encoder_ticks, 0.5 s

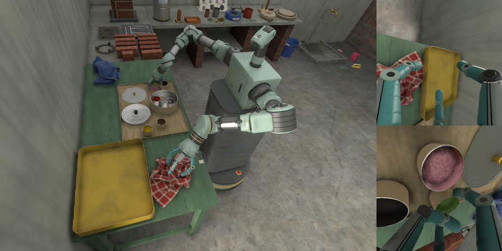R joints 98 63 -123 104 -140 68 -114, 531 -443 39, 37 -22 -90, 78 -45 43, 56, tips 0 29 102, 35 19 146, -34 20 147. L joints -38 134 24 113 76 -62 -48, 583 419 256, 64 34 -69, 48 53 70, 80, tips 0 48 147, 42 -24 147, -42 -24 147. Torso joints 303. Base. Camera 717 820 1038, -25 -60 -76, -95 28 9
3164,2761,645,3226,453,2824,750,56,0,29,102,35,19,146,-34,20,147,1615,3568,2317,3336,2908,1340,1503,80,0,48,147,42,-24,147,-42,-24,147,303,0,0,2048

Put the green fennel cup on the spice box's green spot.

3228,2780,648,3262,482,2869,690,41,0,28,102,28,19,145,-27,18,146,1616,3568,2317,3337,2907,1340,1503,81,0,49,147,42,-24,147,-42,-24,147,303,0,0,2048
